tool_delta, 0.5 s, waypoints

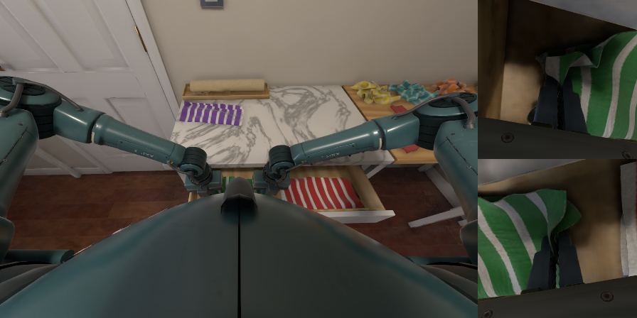R 94 548 239, -8 100 -1, 100 8 2, 5. L -100 547 235, 8 100 0, 100 -8 4, 3. Base. Head 0 54. Camera 1300, 0 81 58, 100 0 0

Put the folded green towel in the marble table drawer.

R500505502499500500514 L500496502501500500515 B500500500
